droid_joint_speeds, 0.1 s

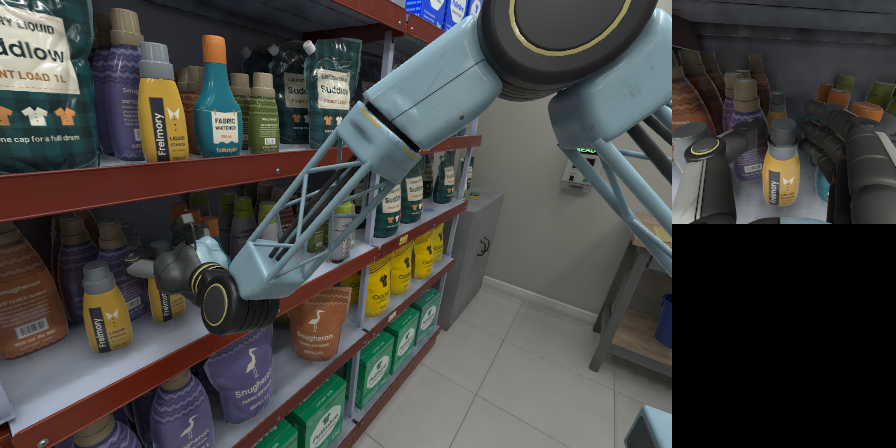R joints -5 41 9 104 29 -58 69, 978 72 163, 98 -21 -4, -22 -98 -1, 47, tips 0 -36 176, 30 34 178, 0 34 178, -30 34 178. Torso joints 543. Base. Camera 418 406 444, 44 -83 -35, -87 -49 6

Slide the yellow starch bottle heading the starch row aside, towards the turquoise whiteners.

[0.00, 0.00, 0.00, 0.00, 0.00, 0.00, 0.00, 0.75, 0.000, 0.062, -0.022, 0.000, -0.042, -0.010, 0.000, -0.042, -0.010, 0.000, -0.042, -0.010, 0.000, 0.000, 0.000, 0.00]
